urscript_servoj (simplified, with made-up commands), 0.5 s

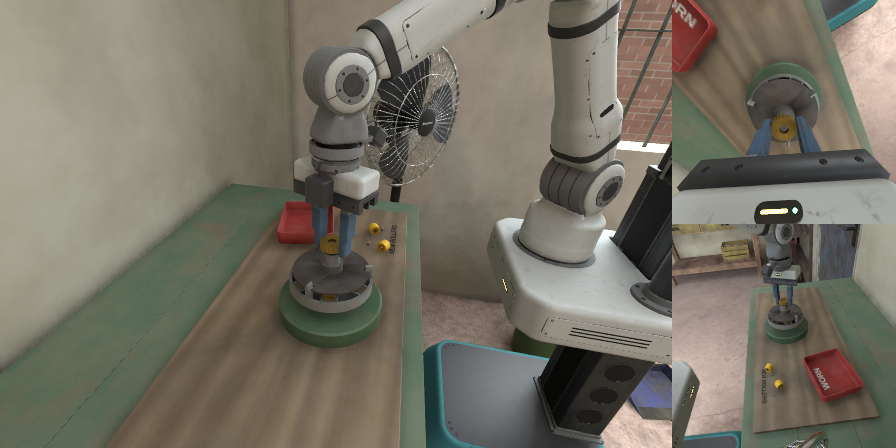R joints -36 25 94 0 60 150, 502 322 140, 0 1 -100, -91 41 0, 34. Torso joints 397. Camera 416 734 413, 17 -85 -50, -98 -22 3
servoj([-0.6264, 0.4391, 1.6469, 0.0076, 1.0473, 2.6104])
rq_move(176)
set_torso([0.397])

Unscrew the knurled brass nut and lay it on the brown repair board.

servoj([-0.6275, 0.4371, 1.6472, -0.0002, 1.0498, 1.5310])
rq_move(255)
